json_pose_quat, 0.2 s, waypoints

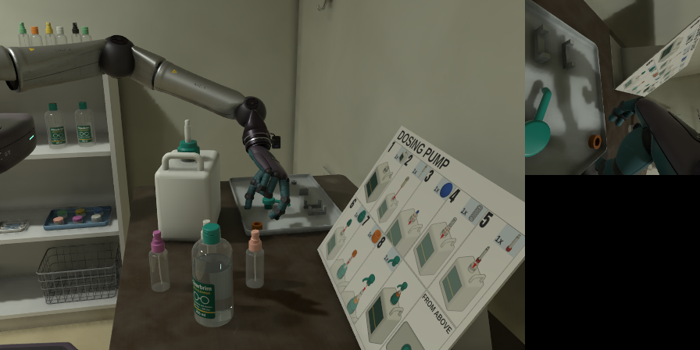R 673 -11 50, -35 -36 -87, 72 -69 0, 61, tips 15 9 124, 24 85 125, 6 85 125, -10 40 66, -21 39 60. Base. Camera 597 -959 475, 7 94 -34, 100 -8 1
{"arm": {"position": [0.673, -0.011, 0.050], "rotation": [0.100, 0.889, 0.379, -0.238], "gripper": 0.061, "thumb": [0.015, 0.009, 0.124], "index": [0.024, 0.085, 0.125], "middle": [0.006, 0.085, 0.125], "ring": [-0.010, 0.040, 0.066], "little": [-0.021, 0.039, 0.060]}, "base": [0.000, 0.000, 0.000]}

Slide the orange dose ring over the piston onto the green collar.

{"arm": {"rotation": [0.099, 0.891, 0.374, -0.238], "gripper": 0.062, "thumb": [0.015, 0.004, 0.125], "index": [0.022, 0.091, 0.126], "middle": [0.005, 0.072, 0.119]}, "base": [0.000, 0.000, 0.001]}
